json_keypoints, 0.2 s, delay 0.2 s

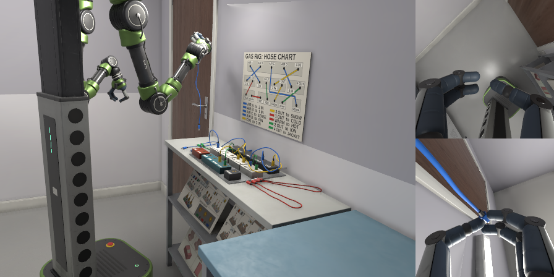R 619 -88 1450, 46 73 50, -88 33 33, 0, tips 0 -9 130, 12 12 132, -12 1 127. L 358 341 1058, 11 33 -94, 48 -84 -24, 16, tips 0 17 130, 12 -16 131, -12 -16 130. Base. Camera -692 -1406 1334, 71 66 -24, 69 -72 3
{"right": {"points": [563.7, -176.1, 1390.0, 628.2, -91.4, 1446.3, 610.6, -84.8, 1453.0], "thumb": [0.0, -8.9, 129.5], "index": [11.5, 11.6, 131.6], "middle": [-11.5, 1.1, 127.4]}, "left": {"points": [345.4, 301.2, 1170.6, 366.8, 325.5, 1053.7, 349.4, 355.9, 1062.3], "thumb": [0.0, 17.1, 129.8], "index": [11.5, -16.0, 130.7], "middle": [-11.5, -16.1, 130.5]}, "base": [0.0, 0.0, 0.000]}

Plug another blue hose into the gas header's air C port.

{"right": {"points": [610.6, -187.8, 1376.8, 675.7, -103.4, 1432.9, 657.7, -96.6, 1439.8], "thumb": [0.0, -3.3, 127.0], "index": [11.5, -4.2, 118.9], "middle": [-11.5, 0.0, 126.2]}, "left": {"points": [345.7, 301.4, 1170.4, 367.1, 325.7, 1053.5, 349.6, 356.1, 1062.2], "thumb": [0.0, 17.6, 130.0], "index": [11.5, -15.5, 131.1], "middle": [-11.5, -15.3, 130.9]}, "base": [0.1, 0.2, 0.000]}
